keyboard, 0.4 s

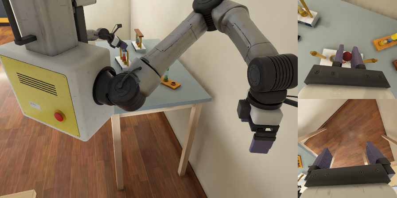R 284 350 359, 15 99 3, -17 6 -98, 94. L -147 510 1337, 77 55 33, 39 0 -92, 23. Base. Camera 658, 3 58 81, 100 -5 0

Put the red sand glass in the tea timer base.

L> f14 x10
